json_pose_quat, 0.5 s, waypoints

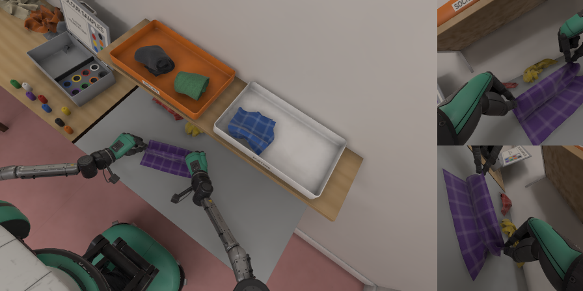R 591 -1 74, 47 9 -88, 41 86 30, 0, tips 14 39 125, 17 53 126, 7 45 63, -10 43 56, -22 41 51. L 507 204 75, 54 -22 -82, -84 -5 -54, 0, tips 16 -40 125, 17 -52 126, 7 -45 62, -10 -43 56, -22 -42 51. Base. Camera 322 -179 978, 38 15 -91, 58 -81 11
{"right": {"position": [0.591, -0.001, 0.074], "rotation": [0.221, 0.244, 0.939, 0.103], "gripper": 0.000, "thumb": [0.014, 0.039, 0.125], "index": [0.017, 0.053, 0.126], "middle": [0.007, 0.045, 0.063], "ring": [-0.010, 0.043, 0.056], "little": [-0.022, 0.041, 0.051]}, "left": {"position": [0.507, 0.204, 0.075], "rotation": [0.120, -0.670, 0.678, -0.279], "gripper": 0.000, "thumb": [0.016, -0.040, 0.125], "index": [0.017, -0.052, 0.126], "middle": [0.007, -0.045, 0.062], "ring": [-0.010, -0.043, 0.056], "little": [-0.022, -0.042, 0.051]}, "base": [0.000, 0.000, 0.000]}

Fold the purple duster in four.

{"right": {"position": [0.567, -0.010, 0.043], "rotation": [0.258, 0.195, 0.944, 0.062], "thumb": [0.019, 0.070, 0.110], "index": [0.022, 0.022, 0.109], "little": [-0.021, 0.041, 0.051]}, "left": {"position": [0.482, 0.196, 0.043], "rotation": [0.148, -0.680, 0.657, -0.289], "thumb": [0.019, -0.071, 0.110], "index": [0.023, -0.022, 0.109], "ring": [-0.011, -0.043, 0.056]}}
